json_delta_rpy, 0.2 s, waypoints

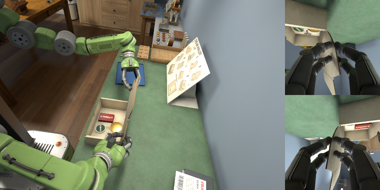R 697 -152 968, 22 77 -60, -97 26 -3, 0, tips 19 -7 147, 18 9 147, -18 9 147, -18 -8 147. L 696 148 967, 24 -76 -61, 96 28 3, 1, tips 18 9 147, 18 -8 148, -18 -8 147, -18 10 148. Base. Camera 734 -432 1495, 3 71 -70, 99 8 12

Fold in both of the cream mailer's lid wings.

{"right": {"position": {"x": -0.5, "y": 0.1, "z": -0.2}, "rotation": {"roll": -0.2, "pitch": 0.0, "yaw": -0.5}, "thumb": {"thumb_x": 0.0, "thumb_y": 22.1, "thumb_z": -12.0}, "index": {"index_x": 0.0, "index_y": -30.6, "index_z": -18.0}, "middle": {"middle_x": 0.0, "middle_y": -30.5, "middle_z": -18.0}, "ring": {"ring_x": 0.0, "ring_y": 27.2, "ring_z": -16.5}}, "left": {"position": {"x": -0.5, "y": -0.6, "z": -0.4}, "rotation": {"roll": 0.2, "pitch": 0.1, "yaw": 0.5}, "grip": 0.00, "thumb": {"thumb_x": 0.0, "thumb_y": -21.0, "thumb_z": -11.6}, "index": {"index_x": 0.0, "index_y": 25.4, "index_z": -16.6}, "middle": {"middle_x": 0.0, "middle_y": 27.2, "middle_z": -17.1}, "ring": {"ring_x": 0.0, "ring_y": -30.3, "ring_z": -18.1}}, "base": {"forward": -0.1, "left": 0.0, "turn_left": 0.0}}
